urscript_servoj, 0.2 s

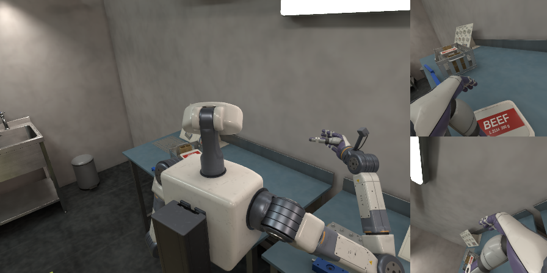R joints 36 41 -8 120 -98 51 -93, 534 -133 508, 3 100 6, 99 -3 -13, 96, tips 15 -12 123, 21 106 124, 4 106 125, -13 107 122, -28 104 102. L joints -15 13 -19 133 -33 -79 82, 434 223 101, 46 -13 -88, -57 -81 -18, 96, tips 15 18 120, 22 -111 121, 4 -113 122, -13 -113 118, -28 -109 99. Torso joints 842. Base. Camera -519 -519 1013, 66 63 -41, 66 -75 -9
servoj([0.6237, 0.7196, -0.1433, 2.0889, -1.7101, 0.8857, -1.6248]) # right
rq_move(0) # right
set_thumb([0.015, -0.012, 0.123]) # right
set_index([0.021, 0.106, 0.124]) # right
set_middle([0.004, 0.106, 0.125]) # right
set_ring([-0.013, 0.107, 0.122]) # right
set_little([-0.028, 0.104, 0.102]) # right
servoj([-0.2604, 0.2277, -0.3273, 2.3143, -0.5798, -1.3755, 1.4231]) # left
rq_move(0) # left
set_thumb([0.015, 0.018, 0.120]) # left
set_index([0.022, -0.111, 0.121]) # left
set_middle([0.004, -0.113, 0.122]) # left
set_ring([-0.013, -0.113, 0.118]) # left
set_little([-0.028, -0.109, 0.099]) # left
set_torso([0.842])
set_base([0.000, 0.000, 0.0000])

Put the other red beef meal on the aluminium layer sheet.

servoj([0.6238, 0.7202, -0.1425, 2.0898, -1.7098, 0.8861, -1.6241]) # right
servoj([-0.2418, 0.2110, -0.3973, 2.2778, -0.6161, -1.3385, 1.4430]) # left
set_index([0.022, -0.112, 0.121]) # left
set_ring([-0.013, -0.112, 0.119]) # left
set_little([-0.029, -0.111, 0.097]) # left
set_base([0.000, 0.000, -0.0002])
